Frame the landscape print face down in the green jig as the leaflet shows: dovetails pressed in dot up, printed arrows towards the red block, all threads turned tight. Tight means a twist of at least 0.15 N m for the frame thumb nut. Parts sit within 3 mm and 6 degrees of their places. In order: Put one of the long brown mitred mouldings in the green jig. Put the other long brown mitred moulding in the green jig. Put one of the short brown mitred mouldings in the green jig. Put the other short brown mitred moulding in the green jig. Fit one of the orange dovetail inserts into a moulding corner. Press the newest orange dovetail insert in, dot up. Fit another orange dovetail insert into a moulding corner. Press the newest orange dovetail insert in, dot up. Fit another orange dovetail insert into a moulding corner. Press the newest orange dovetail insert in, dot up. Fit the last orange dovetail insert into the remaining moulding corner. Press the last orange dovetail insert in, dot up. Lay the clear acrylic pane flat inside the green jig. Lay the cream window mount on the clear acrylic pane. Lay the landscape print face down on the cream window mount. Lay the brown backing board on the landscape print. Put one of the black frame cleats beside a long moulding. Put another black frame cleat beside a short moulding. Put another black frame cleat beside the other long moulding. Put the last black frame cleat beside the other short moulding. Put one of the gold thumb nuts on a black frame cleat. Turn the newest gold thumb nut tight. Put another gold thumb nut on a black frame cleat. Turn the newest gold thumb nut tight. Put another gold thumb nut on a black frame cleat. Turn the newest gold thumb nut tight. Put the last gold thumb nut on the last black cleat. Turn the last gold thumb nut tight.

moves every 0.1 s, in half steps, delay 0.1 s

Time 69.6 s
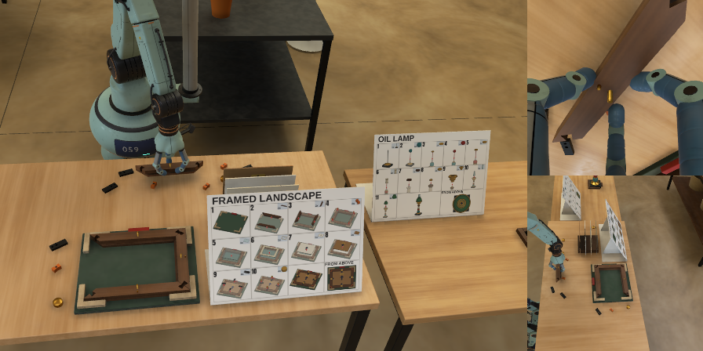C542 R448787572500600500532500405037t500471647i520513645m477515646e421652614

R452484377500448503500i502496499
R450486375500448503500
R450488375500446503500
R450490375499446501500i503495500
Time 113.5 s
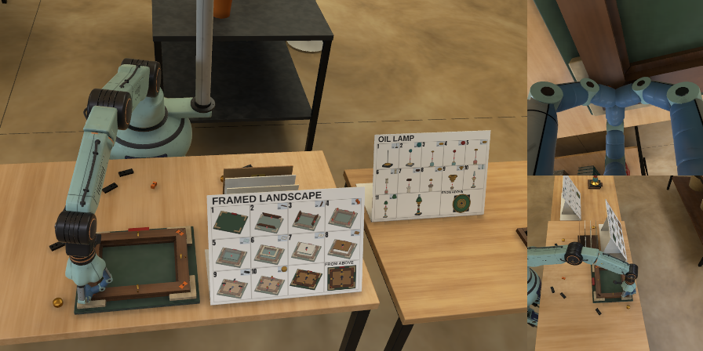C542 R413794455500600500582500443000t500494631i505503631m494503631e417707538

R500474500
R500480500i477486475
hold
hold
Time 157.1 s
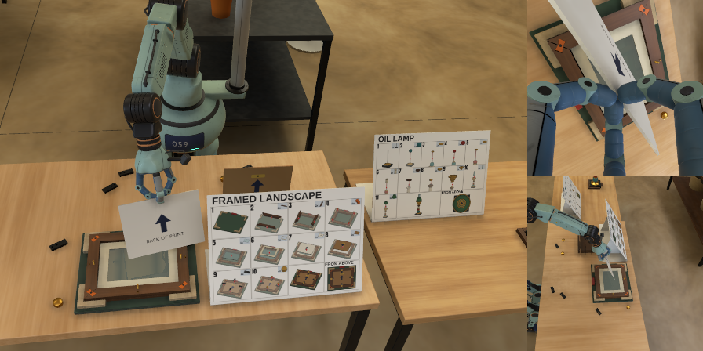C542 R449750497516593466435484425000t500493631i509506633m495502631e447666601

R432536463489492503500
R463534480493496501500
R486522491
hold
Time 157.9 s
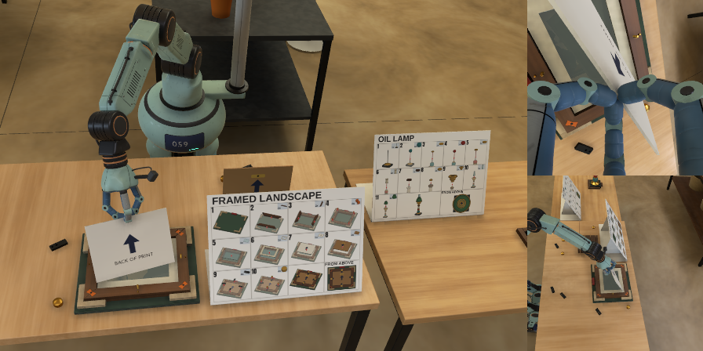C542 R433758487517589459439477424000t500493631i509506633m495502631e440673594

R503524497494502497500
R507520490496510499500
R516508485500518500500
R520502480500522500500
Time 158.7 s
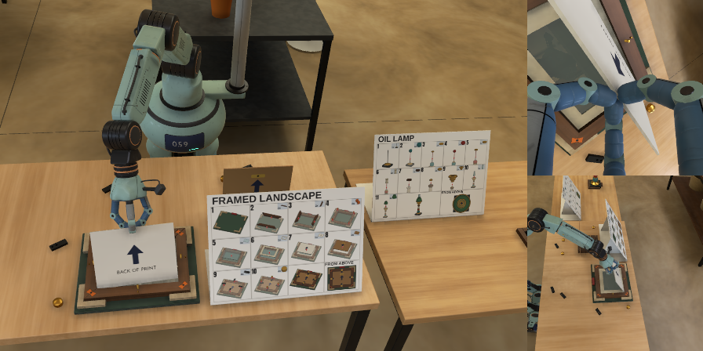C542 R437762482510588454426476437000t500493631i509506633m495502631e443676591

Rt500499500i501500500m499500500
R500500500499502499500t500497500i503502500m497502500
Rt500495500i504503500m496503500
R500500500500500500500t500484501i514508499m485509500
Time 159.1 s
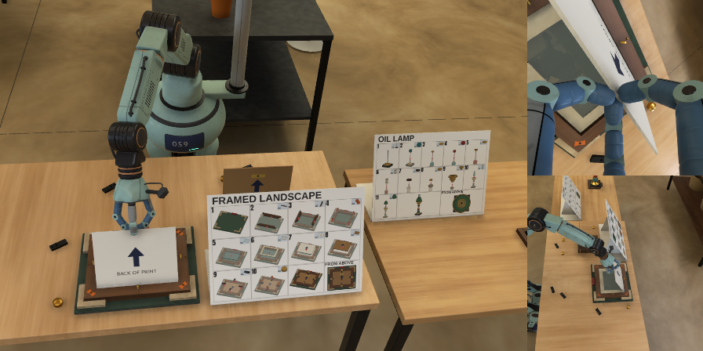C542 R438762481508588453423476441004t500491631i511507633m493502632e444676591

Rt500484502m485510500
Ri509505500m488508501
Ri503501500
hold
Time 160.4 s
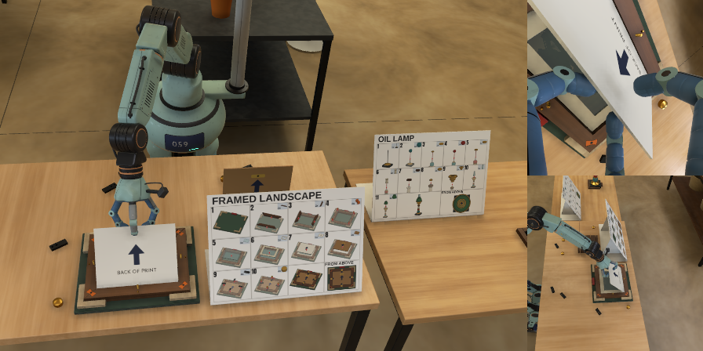C542 R437769488508588453423475441038t500473633i524513633m476513632e444674593

R493548538
R494550534
R496550527
R497548523
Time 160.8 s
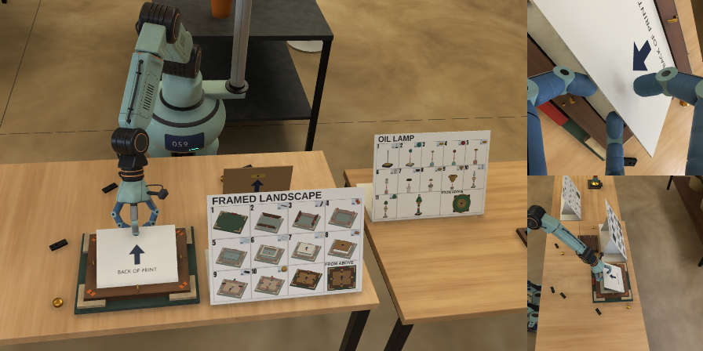C542 R436779496508588453423475441038t500473633i524513633m476513632e443672595

R497542514
R499536507
R500532503
R500530503
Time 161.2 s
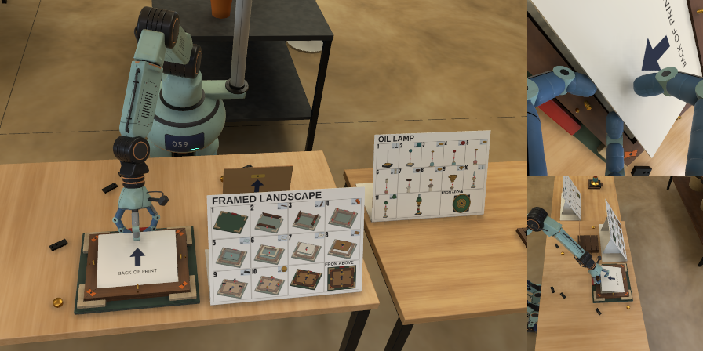C542 R435788499508588453423475441038t500473633i524513633m476513632e443674593

R500518506m500501500
R498504510
R497492514
R497482514
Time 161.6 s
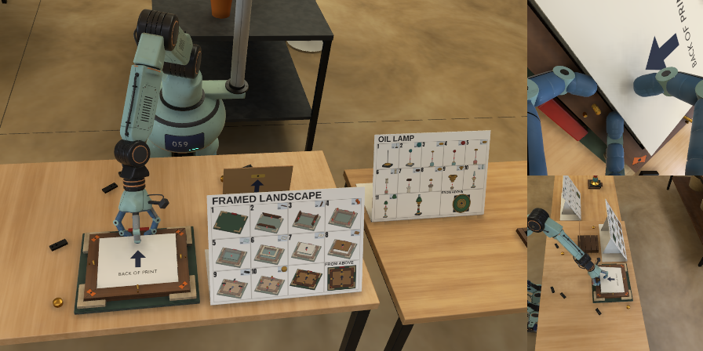C542 R435791501508588453423476441038t500473633i524513633m476514633e442676592

R498474510
R500470506
R501480501
R500494500
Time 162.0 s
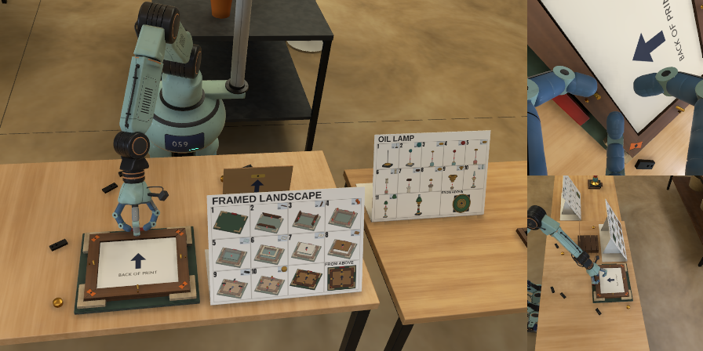C542 R435785502507588453423475441038t500473633i524513633m476514633e443672595

hold
hold
R511480506503500500500t500505500i496498500m504497500
R527458513504500501500
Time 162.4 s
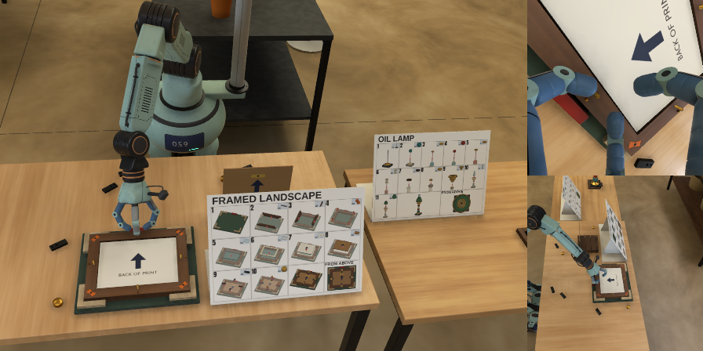C542 R435785502508588454423476441038t500473633i523513633m476514633e443672595

R556450529510500502500t500505500i496498500m504497500
R586452545516502502500t500500499i498499499m502499499
R601452552518502502500t500505496i491495495m509495495
R607452555518502502500t500501498i497498498m504498498
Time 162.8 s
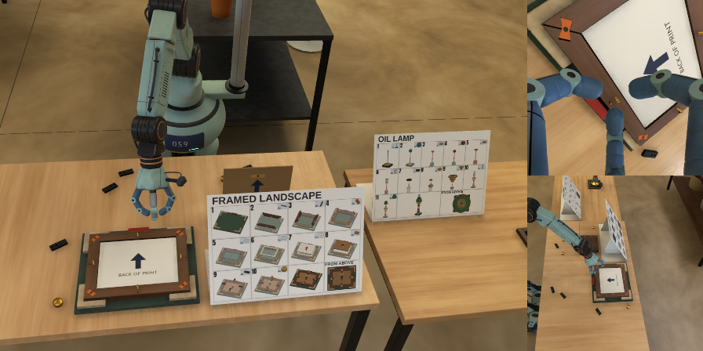C542 R449774510506592461423480440028t500478632i519511632m481511632e448665603

R607452555518500502500t500505497i492495495m508495495
R610454555520500503500t500499501i500500501m500500501
R611456556521502502500t500498502i504502503m496502503
R611456556521502502500i505503504
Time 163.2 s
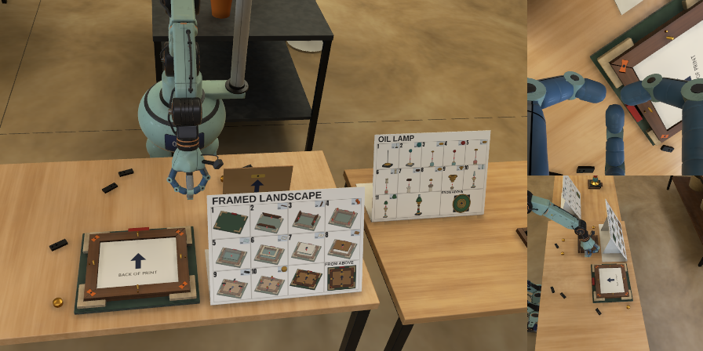C542 R473764522504596473422486438017t500481630i513508629m487507629e457659612

R610460558521500502500t500499502
R611464562521500502500t500500501
R611470565520500503500
R607476566518500502500
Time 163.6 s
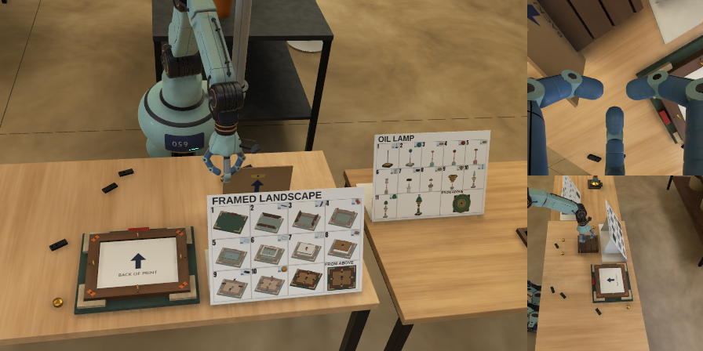C542 R497756535501599487422493438025t500479633i517510632m482510632e464657616

R596484563517498500500
R582494554516498502500
R556508537511500500500
R532518522507500499500
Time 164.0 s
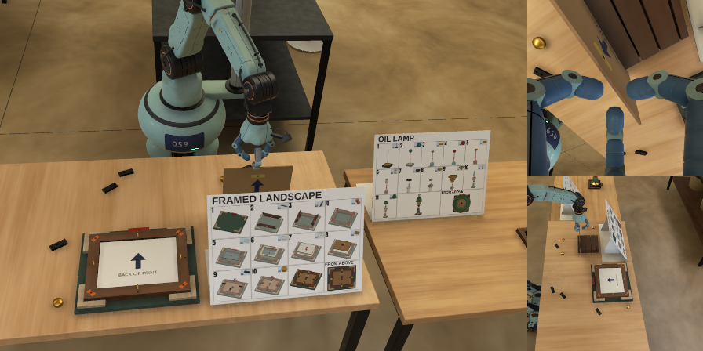C542 R516753548499600498423498437025t500479633i517510632m482510632e471658617

R511514509
R503506503
hold
hold
R500516500
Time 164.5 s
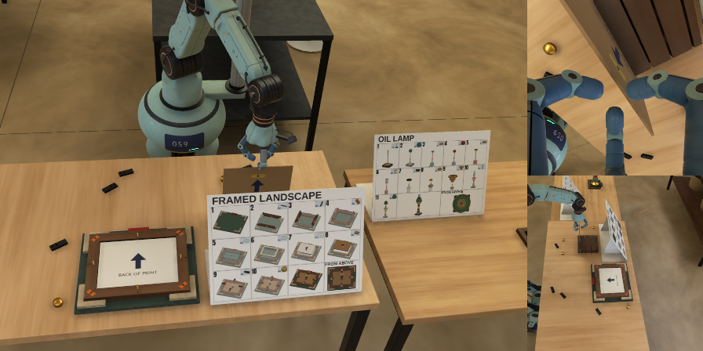C542 R518755550500600500423500437025t500479633i517510632m482510632e473659617

R500532500
R500534500501500501500
R500524500
R500514500
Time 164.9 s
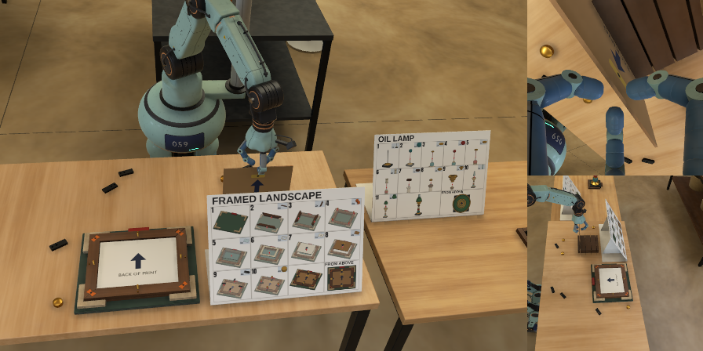C542 R518761550499600501423500437025t500479633i517510632m482510632e474660615

hold
hold
R500500500t500505500i496498500m504498500
hold
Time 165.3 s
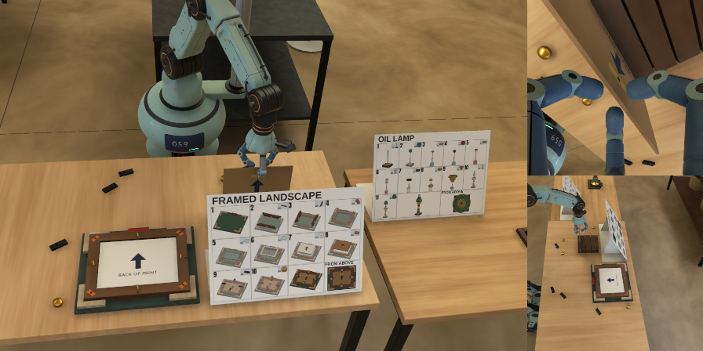C542 R518762550499600501423500437025t500480633i517510632m482510632e475661614

Rt500505500i496498500
Rt500504500i496497500m504498500
Rt500504500i496497500m504498500
Rt500504500i496497500m504498500
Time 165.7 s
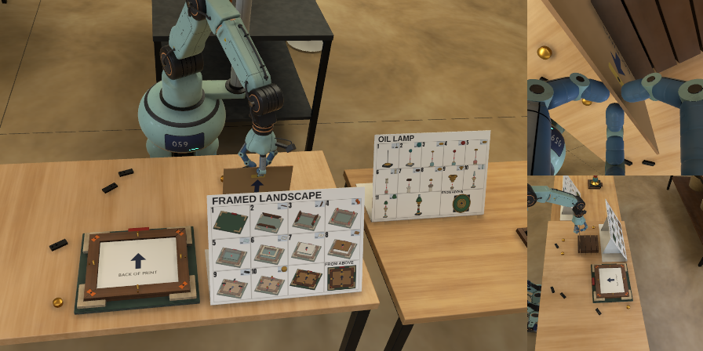C542 R518762550499600501423500437013t500486633i512507633m487507632e475661614

Rt500504500i496498500m504498500
Rt500505500i498499500m504498500
Rt500505499i500500499m504498500
Rt500506499i500500499m499500500
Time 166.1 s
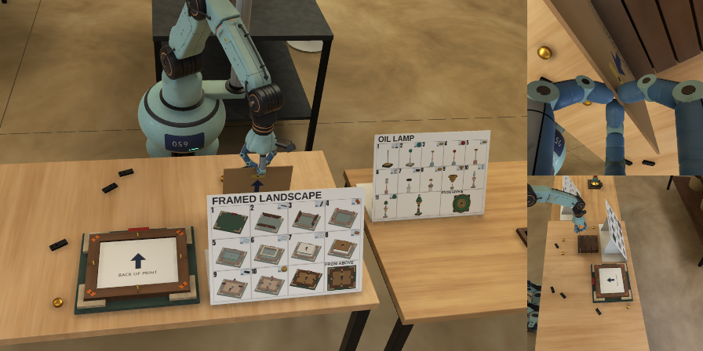C542 R518762550499600501423500437005t500491633i510506633m491505633e475661614

Rt500504496i493496495m505497496
Rt500510491i483490486m514492487
Rt500516485i475485476m522487478
Rt500518483i474485473m522488476
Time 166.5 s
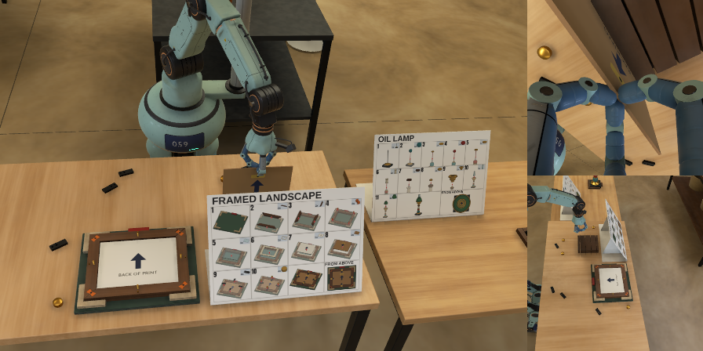C542 R518762550499600501423500437001t500493632i510506632m494503631e475661614

Rt500519483m522488476
Rt500518484m522488476
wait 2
R500478500
R500456500
R499446499
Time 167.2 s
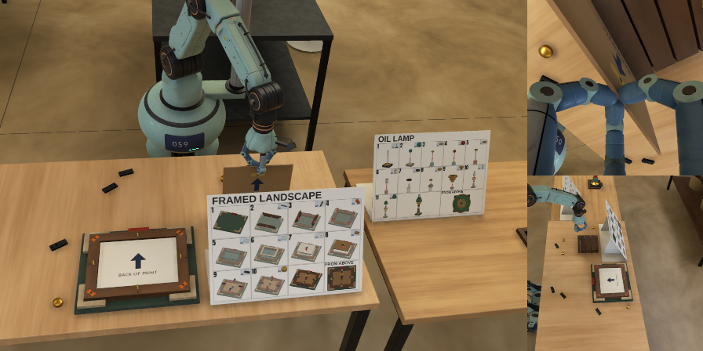C542 R518759550499600501423500437001t500493632i510507632m494503631e474660615

R493446496499500499500
R476456484496498499500
R455470468493496499500
R428484447490494496500
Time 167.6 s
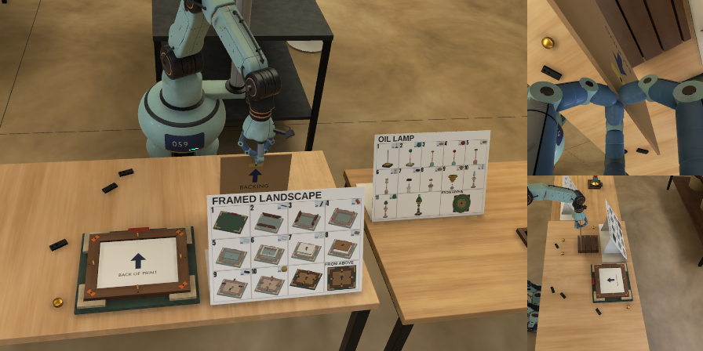C542 R515749547500600498423499436001t500493632i510507632m494503631e471658618

R409496433486492494500
R397500427485492493500
R396500426483492494500
R395502424482492496500
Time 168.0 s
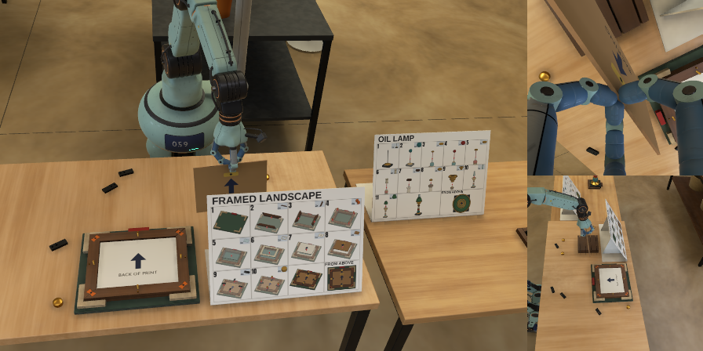C542 R495748533506599489427497432001t500493632i510507632m494503631e464656617

R396504426482492496500
R395504424483492497500
R396502426483492497500
R397504427483492494500
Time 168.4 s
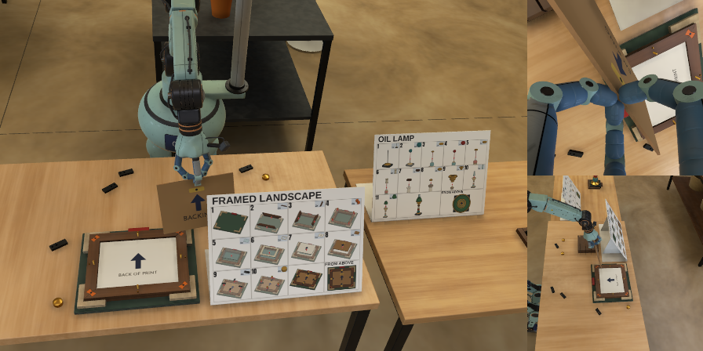C542 R472749516511597477431491428001t500493632i510507632m494503631e457658613

R397506427482492496500
R396510426482492498500
R399514426483492497500
R407522431484492498500
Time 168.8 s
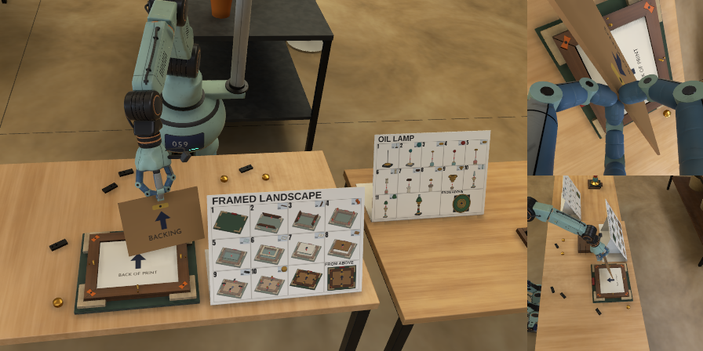C542 R449750499516593467436484425001t500494632i510507632m494503631e449664604

R419530440486492500500
R444532460489494500500
R469532477493498501500
R489520491
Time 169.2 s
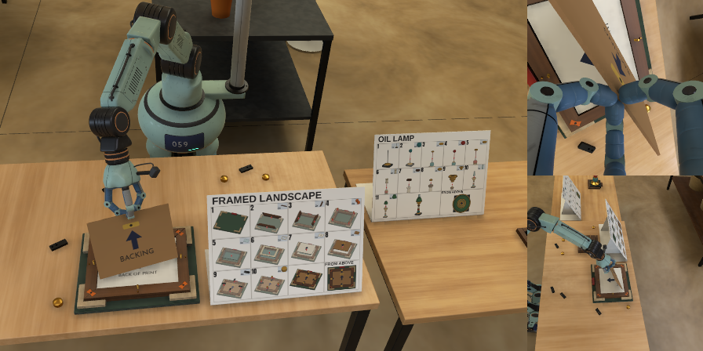C542 R434757488518590460439478424001t500494632i510507632m494503631e440672595

hold
hold
hold
R503512500497500500500
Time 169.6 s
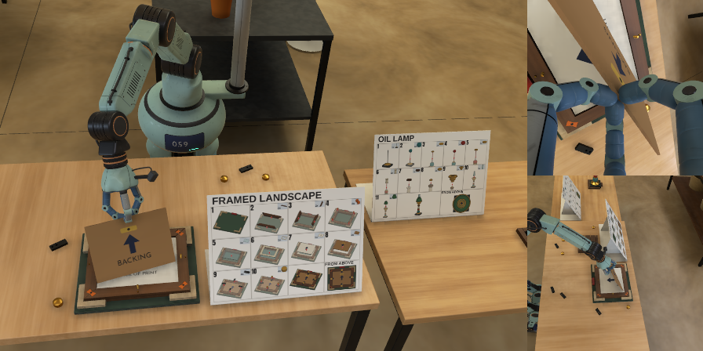C542 R433758487518589459439477424001t500494632i510507632m494503631e440674594

R506524497494502500500
R511520489496510501500
R517508483499518501500
R519500482500522500500
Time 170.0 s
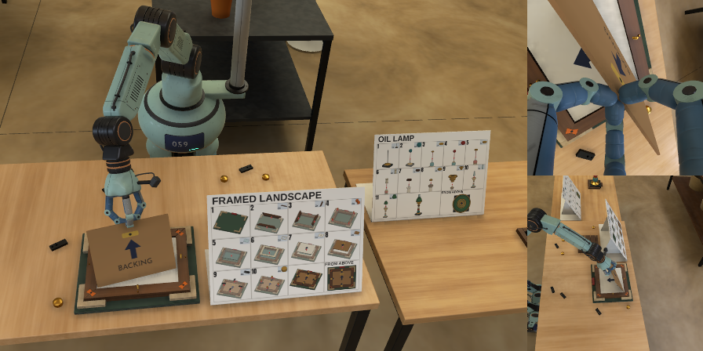C542 R434762486515589456436475428001t500494632i510507632m494503631e440674593

R519500482500522500500
R517500480500522500500
R514502483500518500500t500514489i479487481m517490483
R509502489500510500500t500505497i492495495m507496495
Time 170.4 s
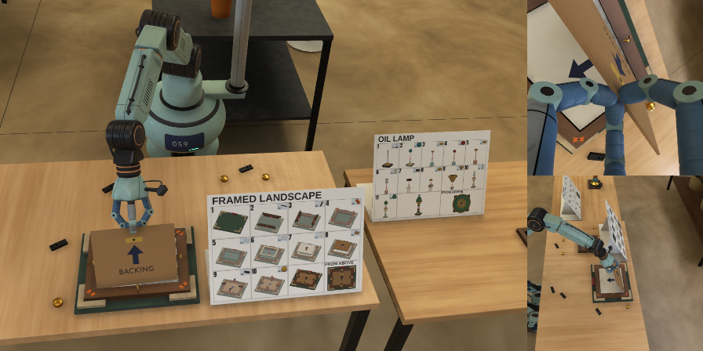C542 R438762482508589455425475439001t500494632i510507632m494503631e444676591

Rt500499500i501500500m499500500
Rt500497500i503502500m497502500
Rt500495500i504503500m496503500
R500502500t500484500i515508500m486509501
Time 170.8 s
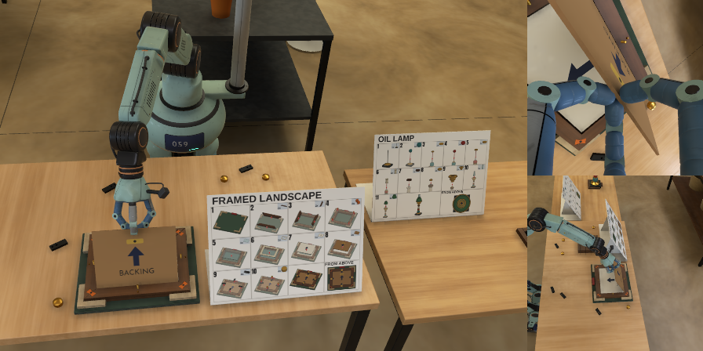C542 R439762481506589454423475441005t500491632i512508632m492504632e445676591

Rt500483501m485509501
Rt500487501i508504500
Rm494504500
Rt500498499
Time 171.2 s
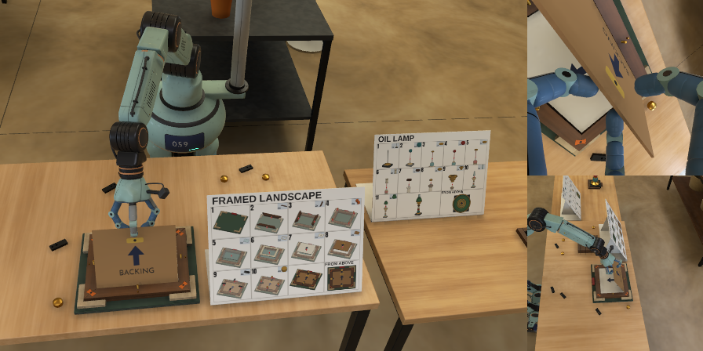C542 R439762481506589454423475441037t500474633i524514633m478512632e445676591

Rm499501500
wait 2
R499506507
R496514516
R491524531t500500501
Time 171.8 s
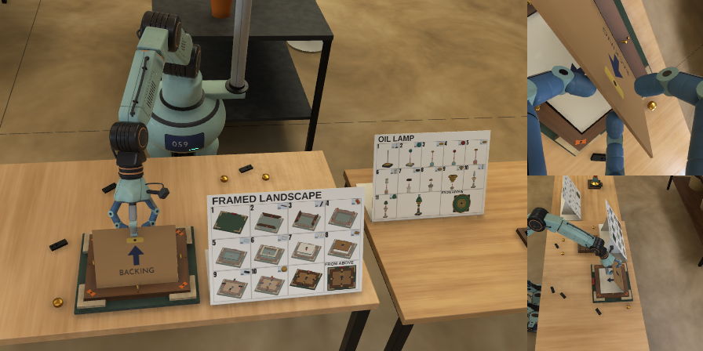C542 R439763481506589454423475441039t500473632i524514633m476513632e445676591

R491532545
R493540547
R493546544500500500500
R494550540
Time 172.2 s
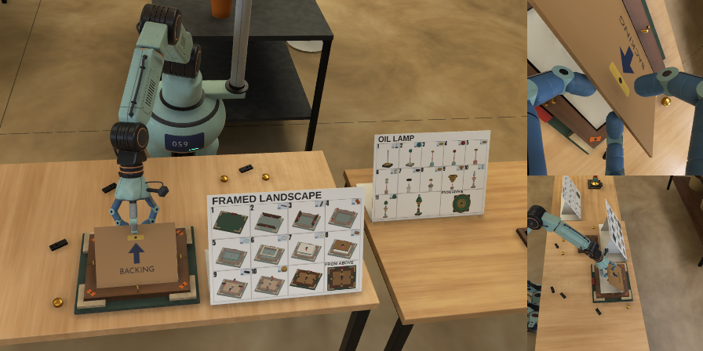C542 R437770490507589454423475441039t500473633i524514633m476513632e444672594

R494552534
R496550527
R497548520
R497542511
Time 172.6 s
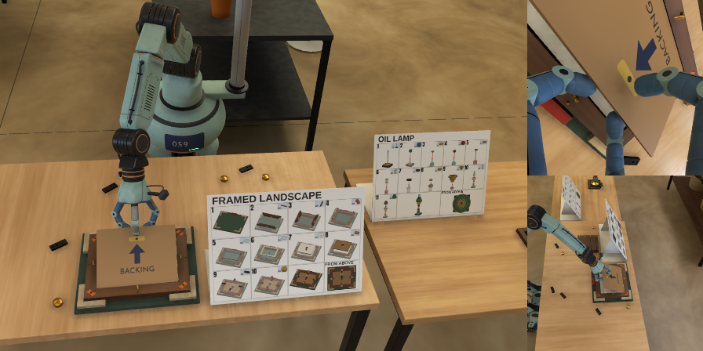C542 R436781497507589454423475441039t500473633i524514633m476513633e443672595

R499536504
R500532503m501501500
R500530503
R500518506
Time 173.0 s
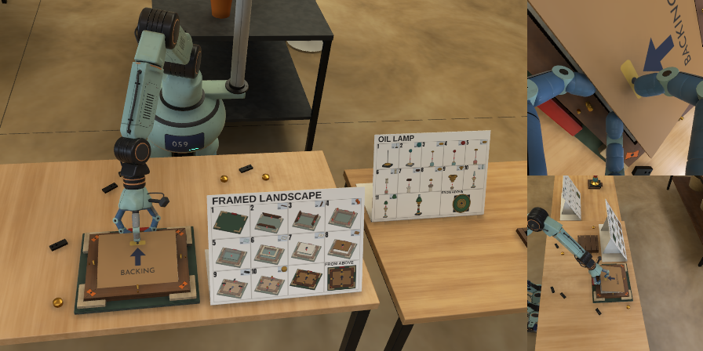C542 R435789499507589454423475441039t500473633i524514633m476513633e443675592

R498504510
R497490514
R498482513
R498474510
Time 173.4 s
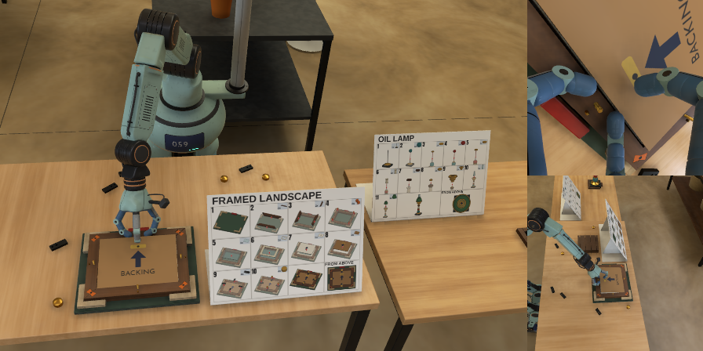C542 R435791501506589454423475441039t500473633i524514633m477514633e443675592

R499470504m500499500
R499480501
R500494500
hold
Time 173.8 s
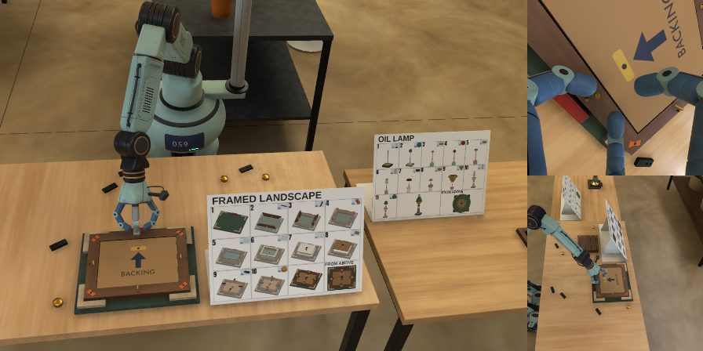C542 R435785502506589454423475441039t500473633i524514633m477514633e443672595

hold
R497486508t500504500i496498500m503498500
R490474521504500501500t500504498i495497497m505497497
R477480545511498503500t500503500i497498500m502499500
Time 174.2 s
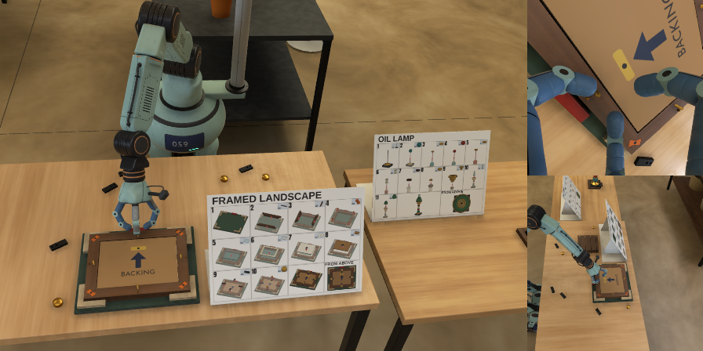C542 R435784503507589454423475441037t500473633i523514633m477513633e443671596

R463498570517496503500t500504498i494497497m506497497
R450508591521496504500t500500501i500500501m499500501
R444514606525494506500t500502498i496497498m505497498
R442518613528494506500t500499501i503501502m498501502
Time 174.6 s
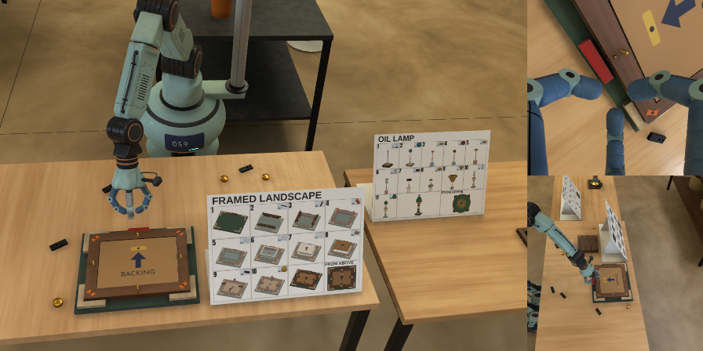C542 R427782518505593464425480437026t500478632i518511631m482510631e441665603

R441520614528494506500t500499501
R440520613528494506500i503502502m497502502
R441522611528494506500
R447524600527496504500
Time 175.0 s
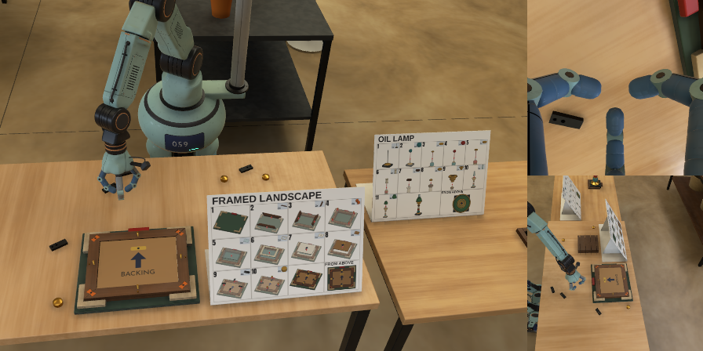C542 R415786543503599483429490431030t500477633i520511632m481511632e437661609

R455524586524496504500
R470526558516496504500
R483528531508498503500
R494520511
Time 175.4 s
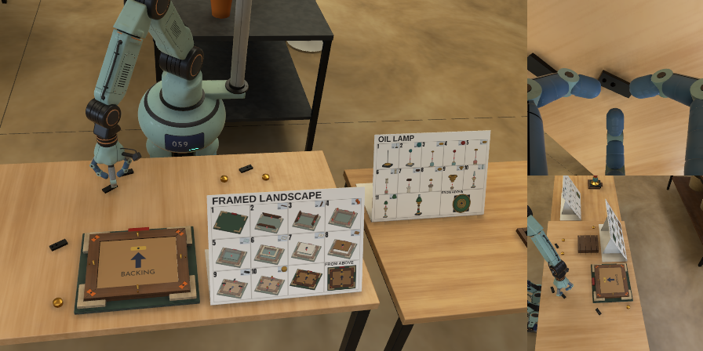C542 R405792561501600498431499427031t500477633i520512633m480512633e433661610

hold
R500500500
hold
R500502500
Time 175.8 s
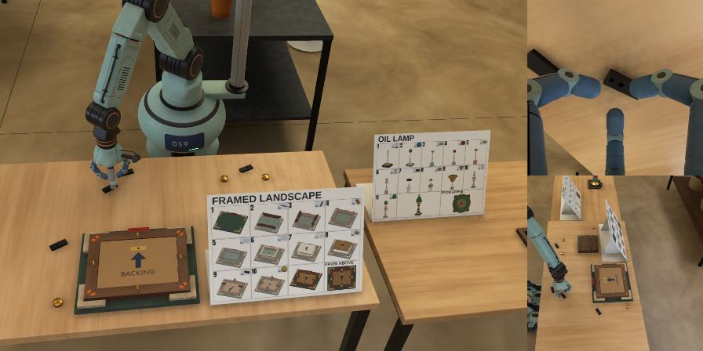C542 R404794563500600500431500427031t500477633i520512633m480512633e432662609

R500516500
R500530500
R500532500
R500526500
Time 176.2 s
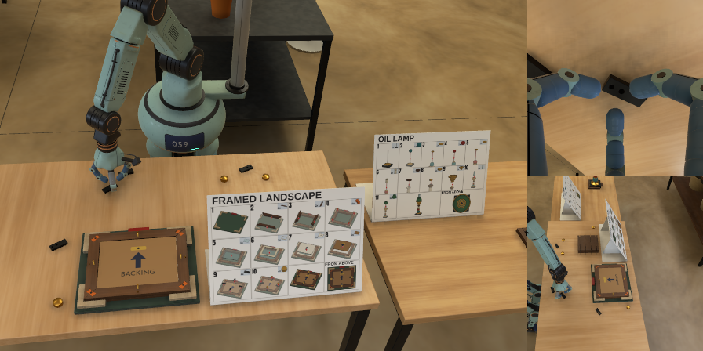C542 R404798563500600500431500427031t500477633i520512633m480512633e431664607

R500514500
hold
hold
R500500500t500506500i496497500m504497500
hold
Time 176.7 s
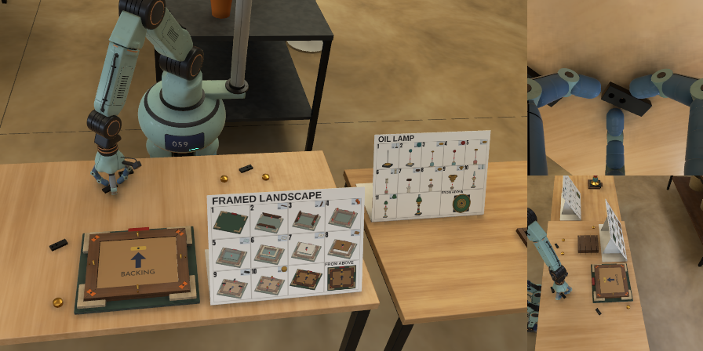C542 R404801563500600500431500427030t500477633i520512633m480512633e430666605

Rt500505500i495497500m505497500
Rt500504500i495498500m505498500
Rt500503500i495498500m505498500
Rt500499499i499500499m501500499
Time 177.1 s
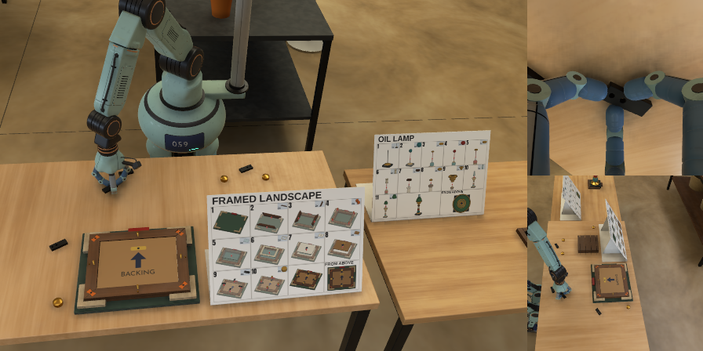C542 R404801563500600500431500427019t500484633i516509633m485509633e430666605

Rt500501498i496498497m504498497
Rt500503497i493496494m507496494
Rt500505497i491495494m509495494
hold
Ri491497495
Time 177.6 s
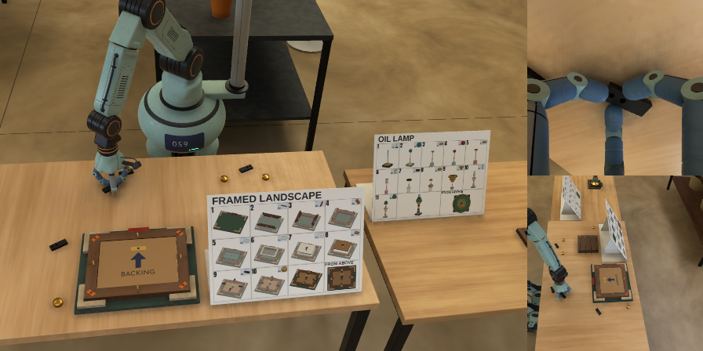C542 R404801563500600500431500427017t500485631i516507632m485507633e430666605

Rm510497494
hold
R500496500
R501478499500498500500i490497494
R503460494500496500500
R514458475500488500500i490498494
